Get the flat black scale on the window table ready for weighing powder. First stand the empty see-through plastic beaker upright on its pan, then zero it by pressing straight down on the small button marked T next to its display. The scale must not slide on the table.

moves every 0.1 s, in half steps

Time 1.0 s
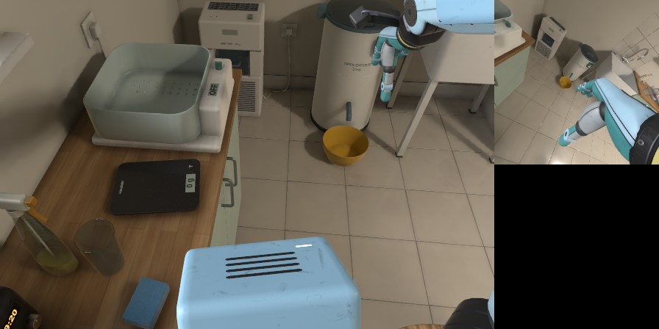C549 R567620414500600500510500599096t515488623i521606624m504606625r487607622l472604602e571530298

R499498498
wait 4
Re510500502
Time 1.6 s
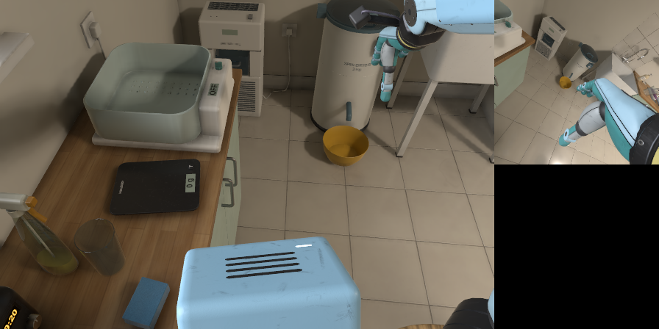C549 R567620414500600500510500599096t515488623i521606624m504606625r487607622l472604602e571530298

hold
hold
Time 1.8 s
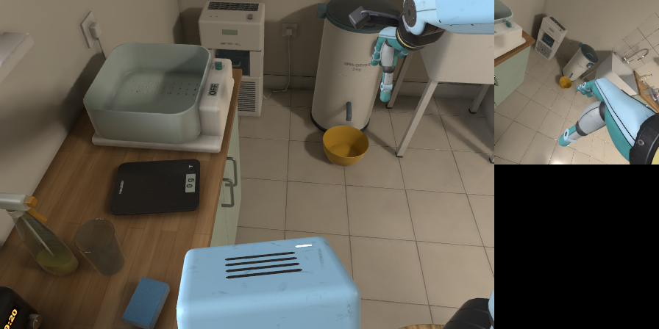C549 R567620414500600500510500599096t515488623i521606624m504606625r487607622l472604602e572530299

hold
hold
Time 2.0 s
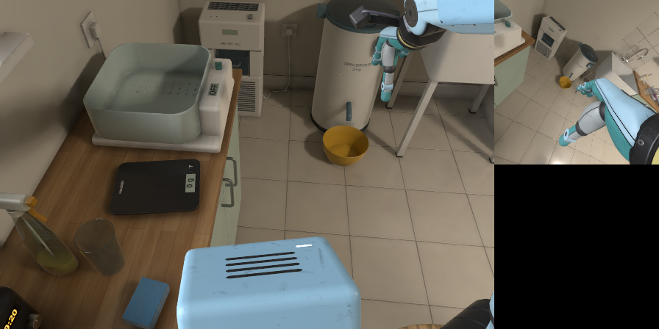C549 R567620414500600500510500599096t515488623i521606624m504606625r487607622l472604602e572530299

Re509500500
hold
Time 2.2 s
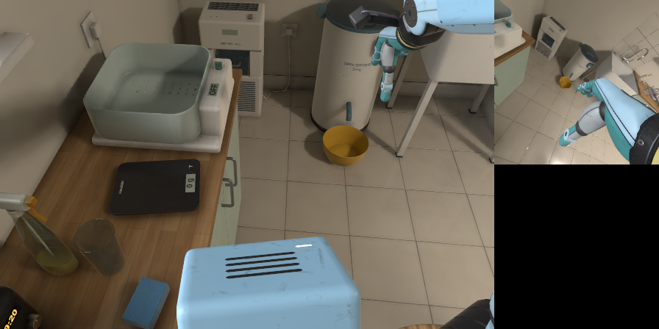C549 R567620414500600500510500599096t515488623i521606624m504606625r487607622l472604602e572530299

hold
hold
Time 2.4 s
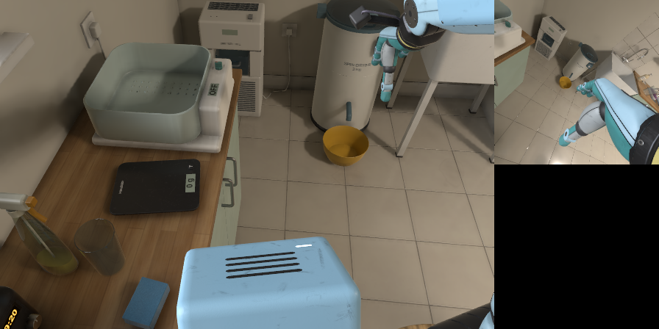C549 R567620414500600500510500599096t515488623i521606624m504606625r487607622l472604602e573530299

hold
hold
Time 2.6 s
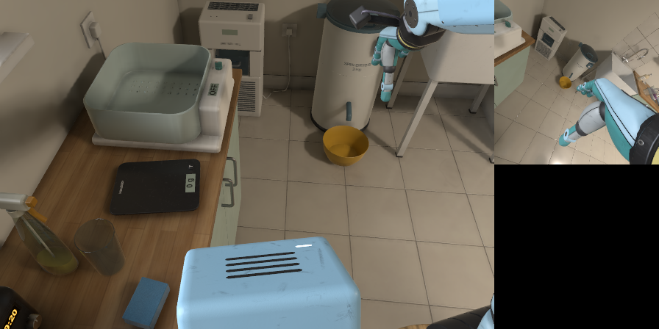C549 R567620414500600500510500599096t515488623i521606624m504606625r487607622l472604602e573530299

Re509500500
R493500495
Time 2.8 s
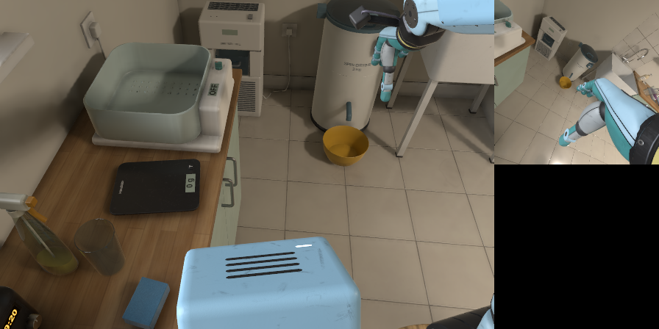C549 R567620414500600500510500599096t515488623i521606624m504606625r487607622l472604602e573530299

R475506486501498502500
R448512473500494504500
